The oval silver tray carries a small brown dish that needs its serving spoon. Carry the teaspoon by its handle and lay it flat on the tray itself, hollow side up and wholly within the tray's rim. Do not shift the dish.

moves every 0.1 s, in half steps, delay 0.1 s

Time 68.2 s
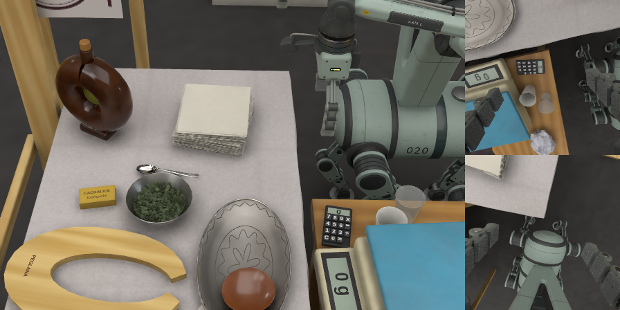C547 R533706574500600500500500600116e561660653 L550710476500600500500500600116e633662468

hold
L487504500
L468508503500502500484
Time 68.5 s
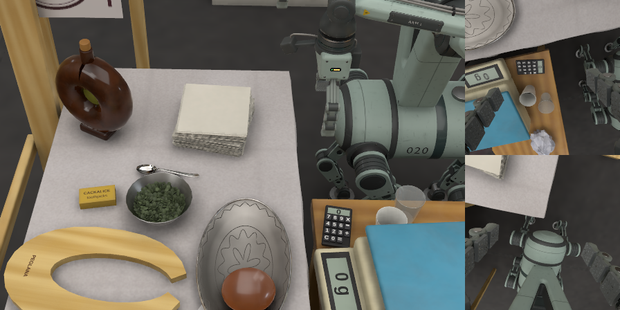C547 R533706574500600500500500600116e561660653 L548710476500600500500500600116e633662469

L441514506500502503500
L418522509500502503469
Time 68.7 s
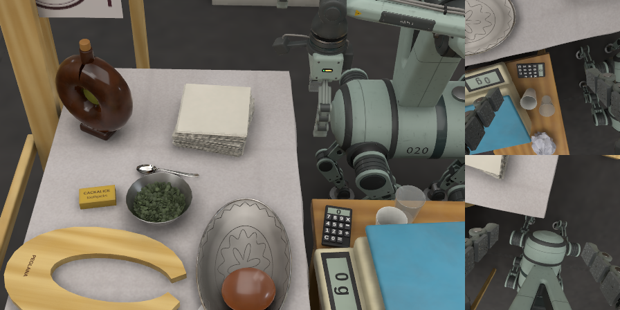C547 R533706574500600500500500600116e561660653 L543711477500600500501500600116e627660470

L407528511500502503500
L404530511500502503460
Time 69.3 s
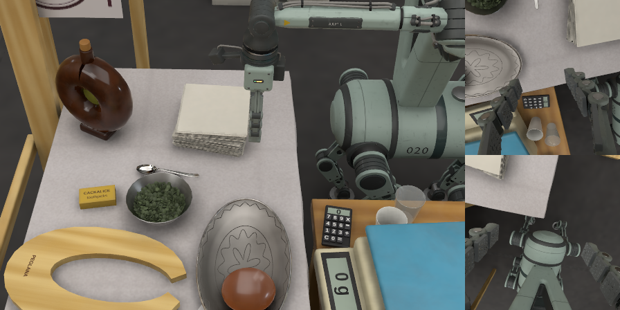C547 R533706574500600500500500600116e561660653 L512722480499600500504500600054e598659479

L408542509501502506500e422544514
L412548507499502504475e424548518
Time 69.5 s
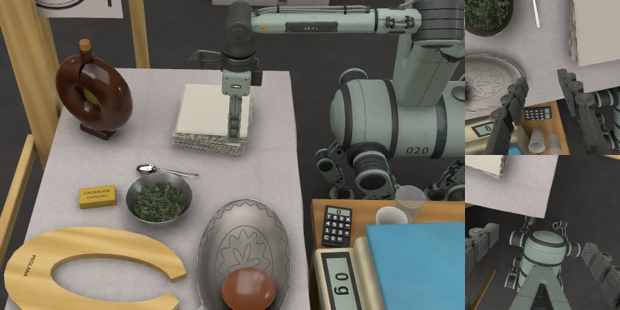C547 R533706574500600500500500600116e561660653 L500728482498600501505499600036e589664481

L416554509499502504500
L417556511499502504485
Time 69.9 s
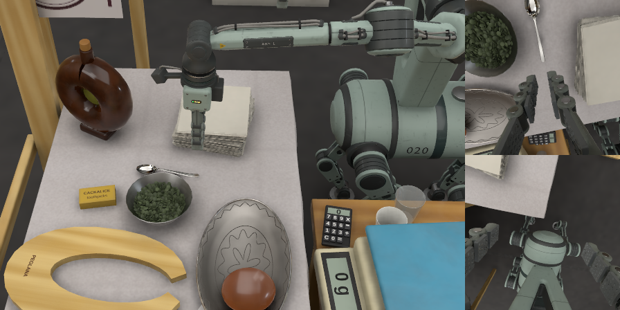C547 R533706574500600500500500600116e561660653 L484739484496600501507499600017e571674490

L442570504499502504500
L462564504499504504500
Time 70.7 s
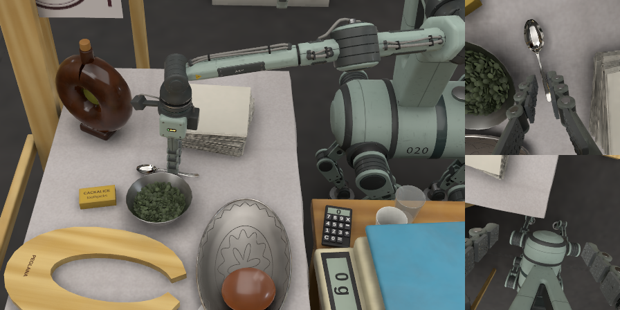C547 R533706574500600500500500600116e561660653 L475755485493600501509500600017e563684494

L500502500
L500518500
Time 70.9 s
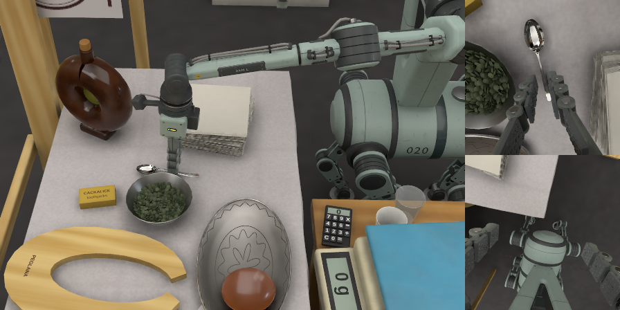C547 R533706574500600500500500600116e561660653 L475756485493600501509500600017e563684493

L502534501
L502532501
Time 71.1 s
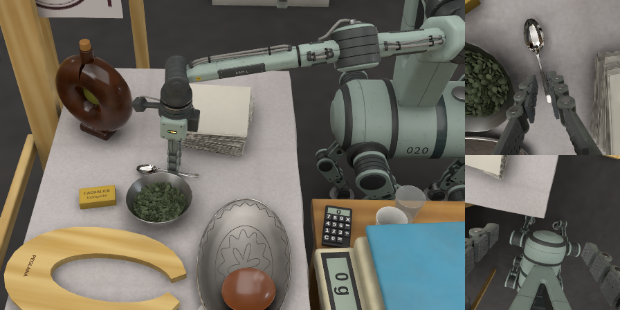C547 R533706574500600500500500600116e561660653 L475759485493600501509500600017e563686493

L500520500
Le499496504
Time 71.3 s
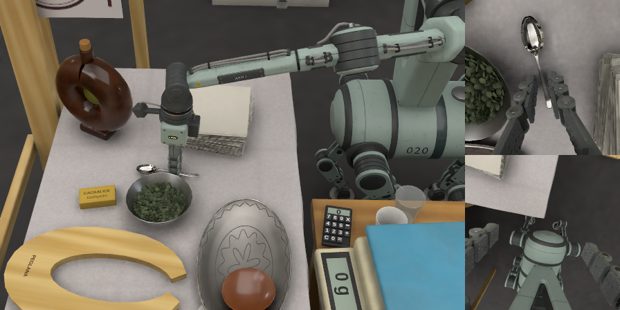C547 R533706574500600500500500600116e561660653 L475761485493600501509500600017e563687493

hold
hold
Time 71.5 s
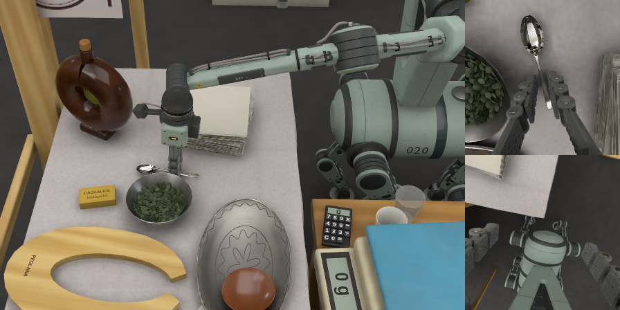C547 R533706574500600500500500600116e561660653 L475761485493600501509500600017e563686493

L500502500500500500492
L500502500500500500492
L500502500500500500492
hold
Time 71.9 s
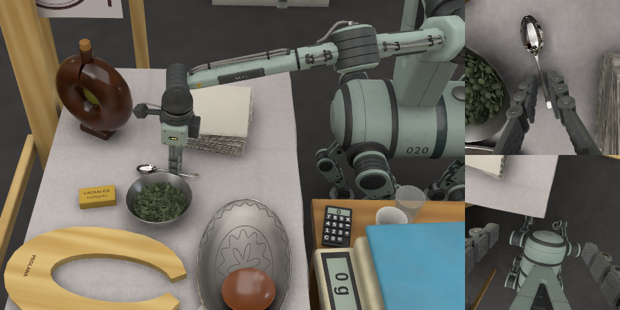C547 R533706574500600500500500600116e561660653 L475761485493600501509500600017e563686493

hold
L500502500500500500489
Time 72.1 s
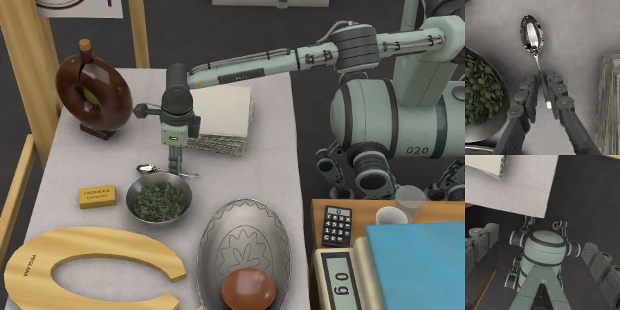C547 R533706574500600500500500600116e561660653 L475762485493600501509500600009e563686493

hold
hold
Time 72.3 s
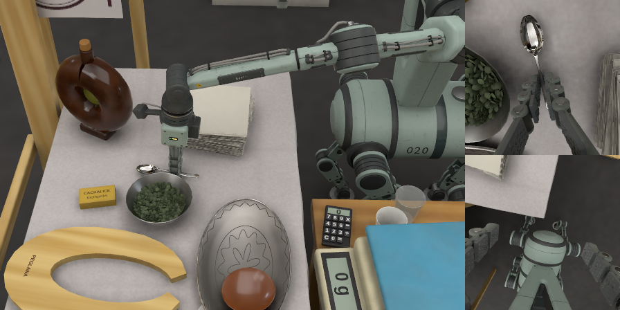C547 R533706574500600500500500600116e561660653 L475762485493600501509500600008e563686493

hold
hold
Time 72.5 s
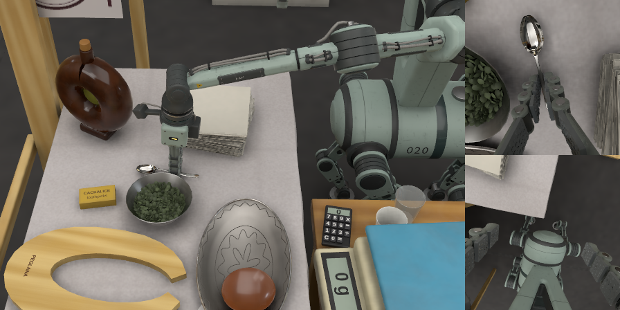C547 R533706574500600500500500600116e561660653 L475762485493600501509500600007e563686493

hold
hold
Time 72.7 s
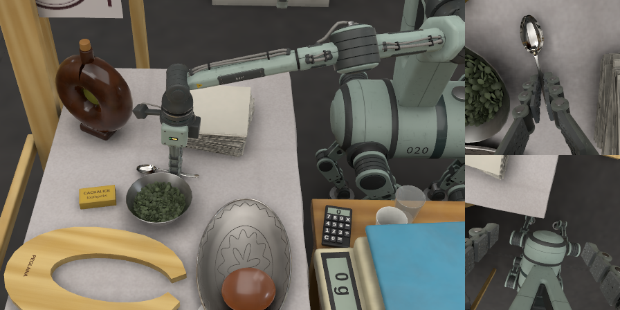C547 R533706574500600500500500600116e561660653 L475762485493600501509500600006e563686493

L500484500500488500500
L501462498500476500500
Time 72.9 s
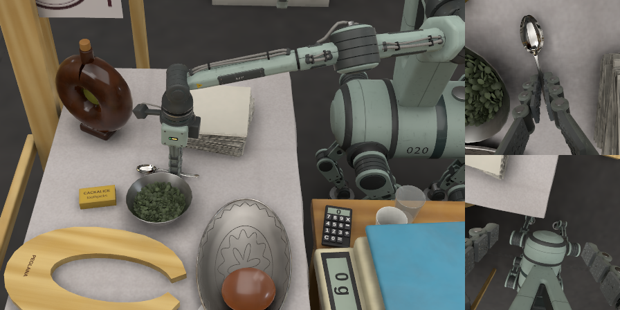C547 R533706574500600500500500600116e561660653 L475759485493600500503500600006e563685493

L507436490500468500500
L517420478498466499500e520474490
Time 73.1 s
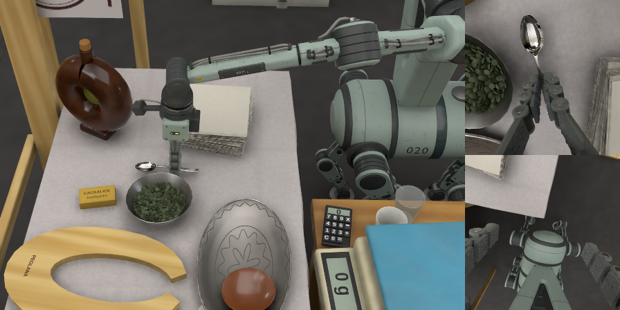C547 R533706574500600500500500600116e561660653 L476752483493600499491500600006e564682494

L535428454498464499500e535472474
L550446433500464500500
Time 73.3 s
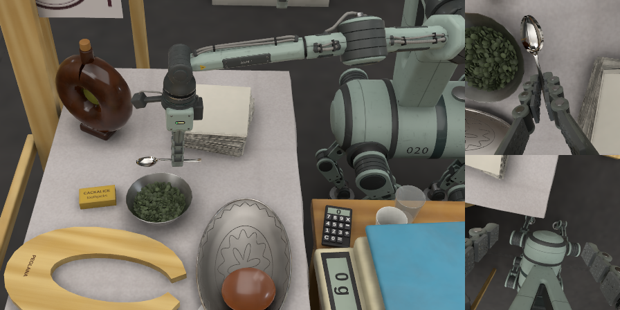C547 R533706574500600500500500600116e561660653 L479746479493600498480501598006e568679491

L560470420501464498500
L565488416500464497500
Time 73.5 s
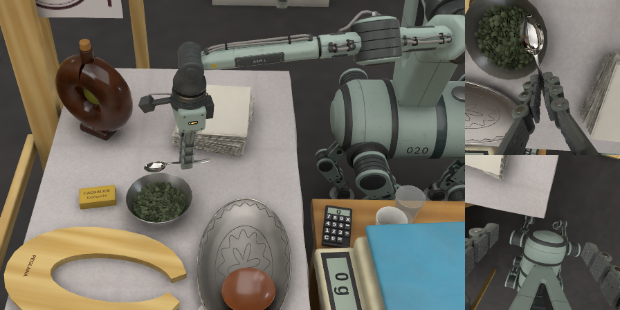C547 R533706574500600500500500600116e561660653 L486742471494600497467500594006e574676486

L566504415498464499500
L566512412498464499500
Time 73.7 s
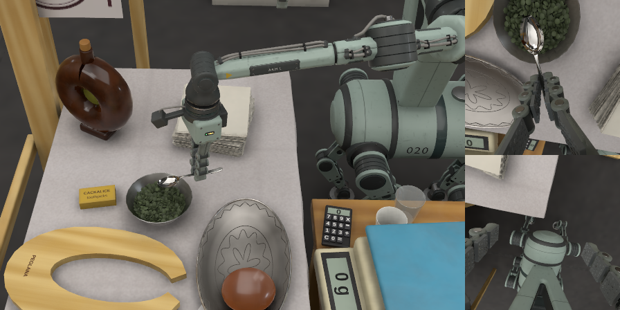C547 R533706574500600500500500600116e561660653 L495742459494600496451501587006e580675480

L565518413498466499500
L562524417498464499500e543502470
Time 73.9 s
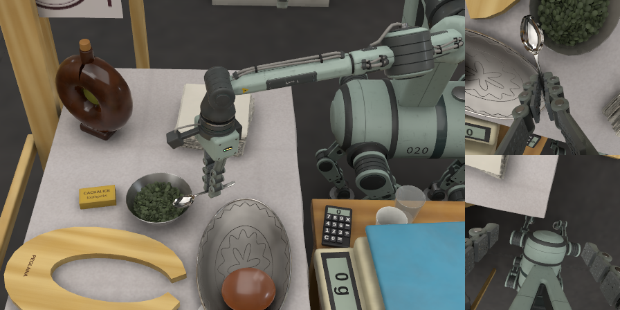C547 R533706574500600500500500600116e561660653 L500744451495600495443501582006e585676475

L558530426498464499500e534504475
L548532436498466499500
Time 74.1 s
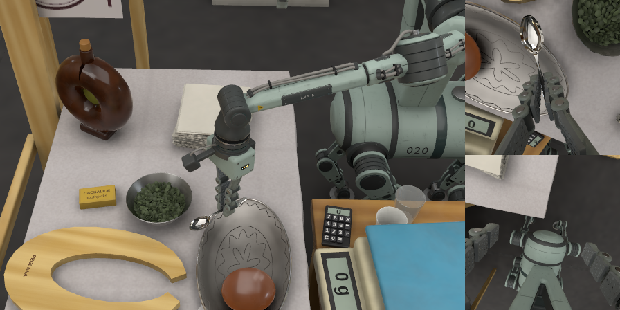C547 R533706574500600500500500600116e561660653 L508748441496600494430502571006e589676473

L534532455498472499500
L519522474500482500500
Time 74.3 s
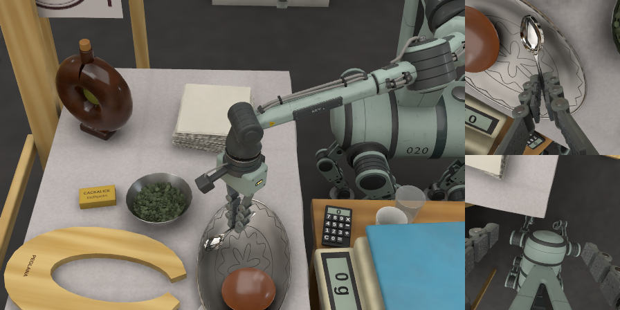C547 R533706574500600500500500600116e561660653 L511751437497600493423502564006e592678470

L508512489500490500500
hold
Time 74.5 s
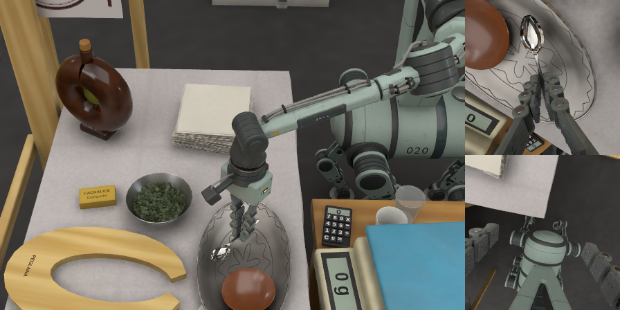C547 R533706574500600500500500600116e561660653 L512752436497600494421502561006e592679470

L500500500
hold
L500502500
L499514502
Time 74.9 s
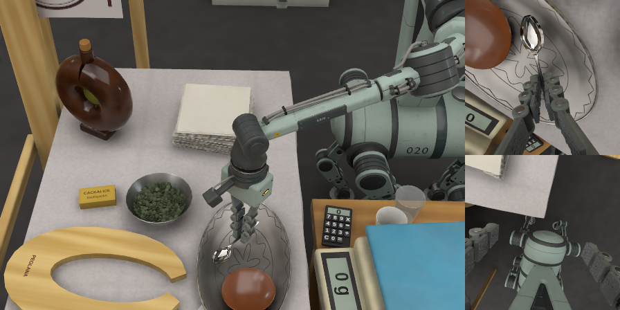C547 R533706574500600500500500600116e561660653 L512752436497600493421502562006e592679470

L499528502
L500534500500502500500
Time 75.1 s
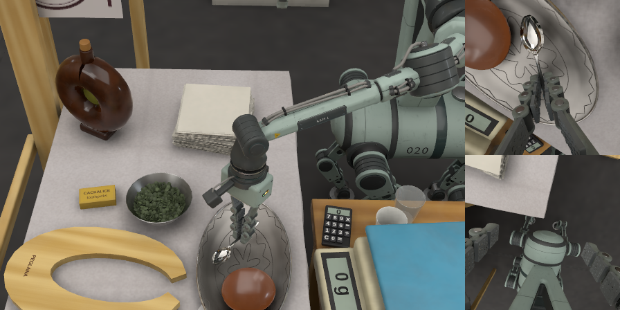C547 R533706574500600500500500600116e561660653 L511754436497600493421502562006e592680470

L500532500
L500522500
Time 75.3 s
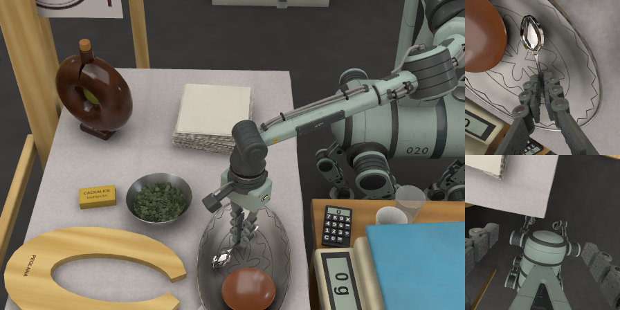C547 R533706574500600500500500600116e561660653 L511758436497600493422502562006e591681469

L500514500499500502500
hold
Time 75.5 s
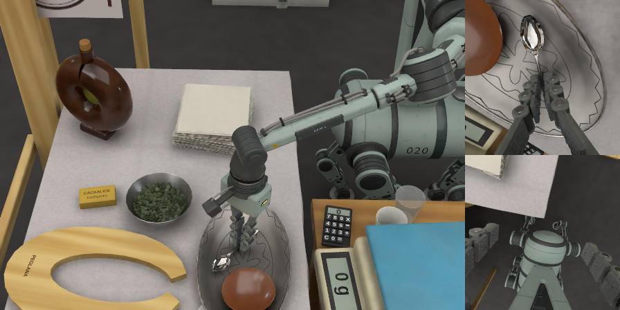C547 R533706574500600500500500600116e561660653 L511761436497600493422502562006e592682469

L500502500
hold
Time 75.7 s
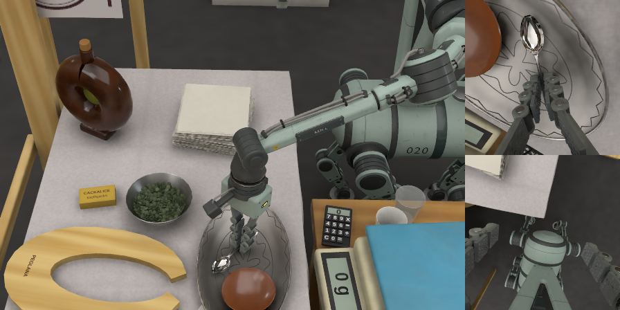C547 R533706574500600500500500600116e561660653 L511761436497600493422502562006e592682469

hold
L500500500500500500514
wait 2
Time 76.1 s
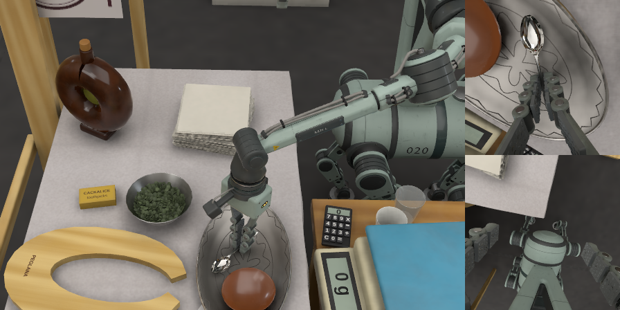C547 R533706574500600500500500600116e561660653 L511761436497600493422502562006e592682469

hold
hold
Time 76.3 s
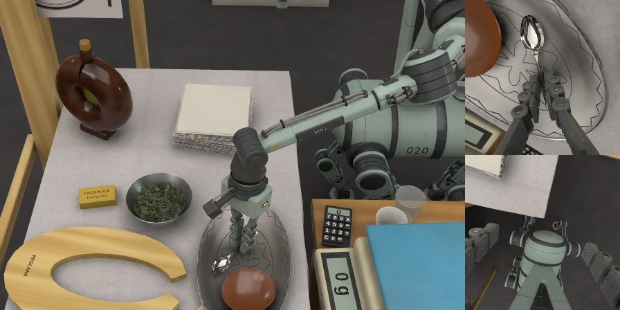C547 R533706574500600500500500600116e561660653 L511761436497600493422502562017e592682469

hold
L500500500
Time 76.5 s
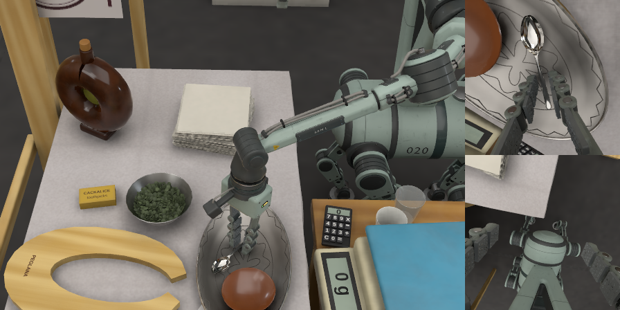C547 R533706574500600500500500600116e561660653 L511761436497600493422502562020e592682469

L500488500
L500470500
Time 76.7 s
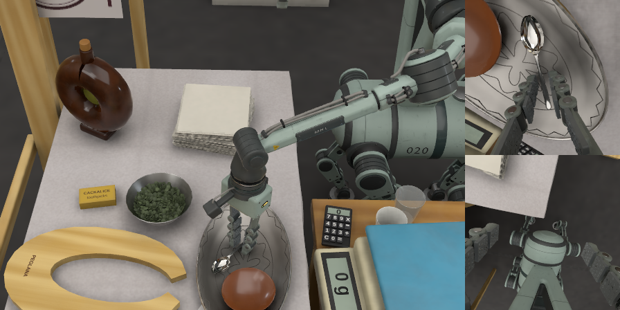C547 R533706574500600500500500600116e561660653 L512760436497600493422502562020e592681469

L498448499
L498430499500500500536
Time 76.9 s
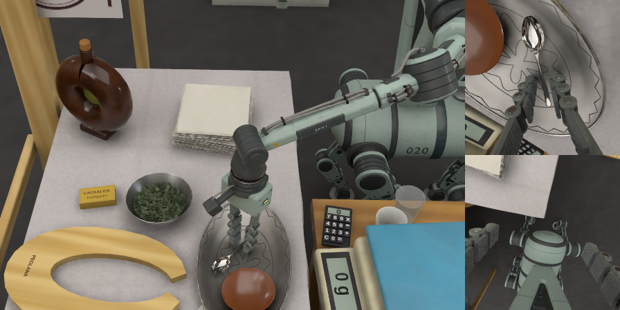C547 R533706574500600500500500600116e561660653 L511756436497600493422502562020e592680469

L500422500
L500424500500500500540
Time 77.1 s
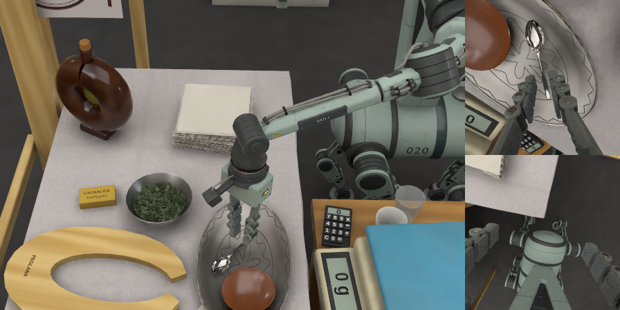C547 R533706574500600500500500600116e561660653 L511748436496600493422502562021e593677470

L500438500498500499540
L499458502500500497540
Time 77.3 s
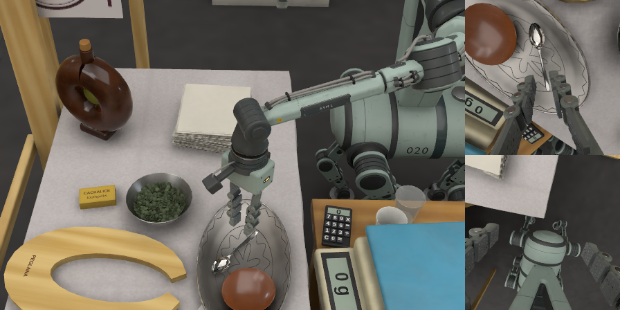C547 R533706574500600500500500600116e561660653 L511739436497600493422502562039e593675471

L500478500500500500532
L500494500
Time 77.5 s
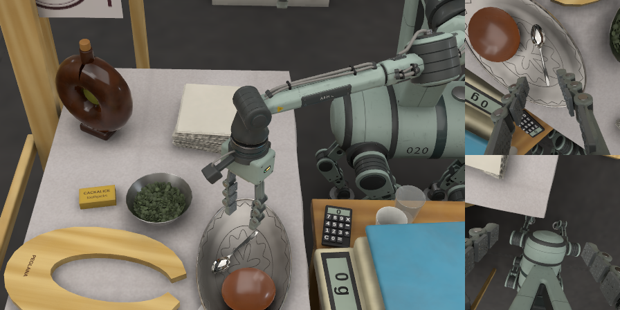C547 R533706574500600500500500600116e561660653 L511736436497600493422502562066e592674472

L500500500500500500500
hold
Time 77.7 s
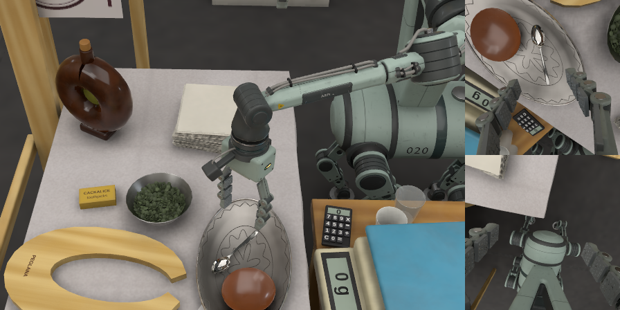C547 R533706574500600500500500600116e561660653 L511736436497600493422502562071e592674472

hold
hold
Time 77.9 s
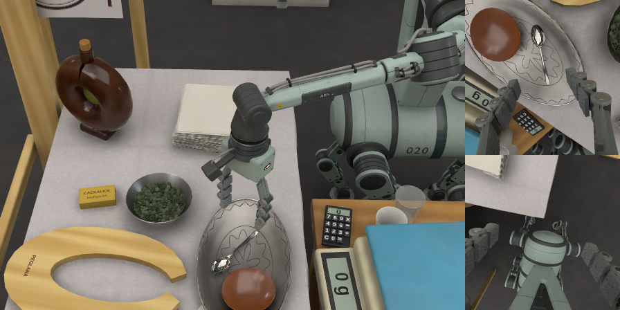C547 R533706574500600500500500600116e561660653 L511736436497600493422502562071e592674472

hold
hold
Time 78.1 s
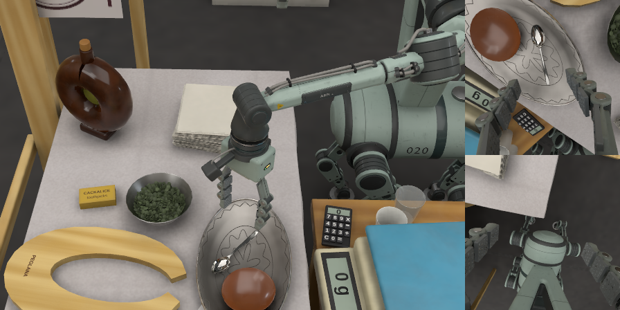C547 R533706574500600500500500600116e561660653 L511736436497600493422502562071e592674472

hold
hold
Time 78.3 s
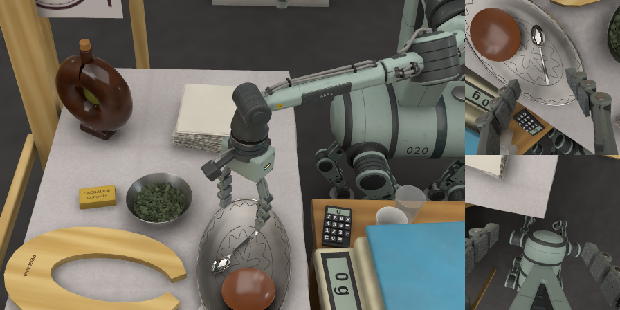C547 R533706574500600500500500600116e561660653 L511736436497600493422502562071e592674472

hold
hold
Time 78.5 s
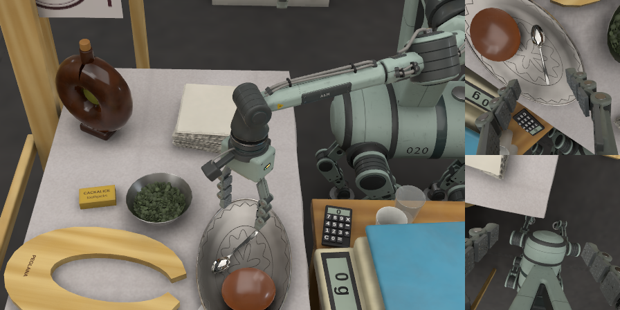C547 R533706574500600500500500600116e561660653 L511736436497600493422502562071e592674472

hold
hold
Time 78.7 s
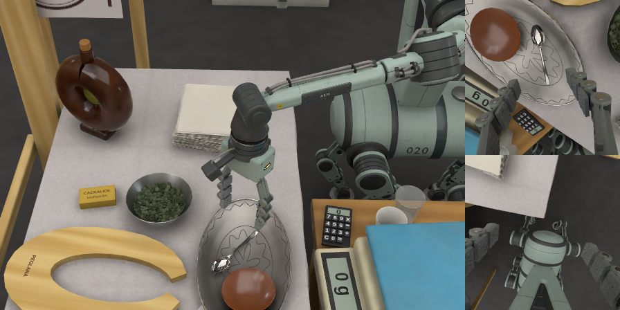C547 R533706574500600500500500600116e561660653 L511736436497600493422502562071e592674472

done
